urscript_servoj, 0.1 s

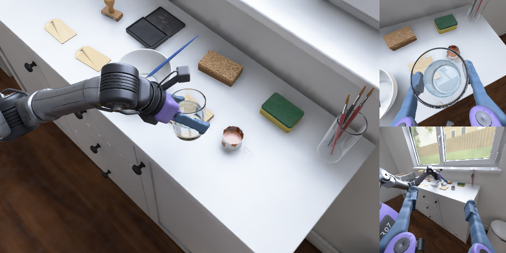R joints 34 32 -11 121 -76 65 -8, 426 -99 1117, 13 99 -7, 92 -14 -36, 100. L joints 10 49 12 115 -142 88 45, 501 504 927, 62 19 -76, 52 -82 22, 85. Torso joints 182. Camera 473 62 1638, 3 50 -87, 100 -3 2
servoj([0.5881, 0.5561, -0.1906, 2.1203, -1.3179, 1.1379, -0.1373]) # right
rq_move(0) # right
servoj([0.1681, 0.8556, 0.2152, 2.0137, -2.4865, 1.5391, 0.7846]) # left
rq_move(39) # left
set_torso([0.182])

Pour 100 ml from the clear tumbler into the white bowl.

servoj([0.5868, 0.5570, -0.1895, 2.1217, -1.3180, 1.1375, -0.1371]) # right
servoj([0.0764, 0.8584, 0.3577, 2.0403, -2.4731, 1.5880, 0.8419]) # left
rq_move(64) # left
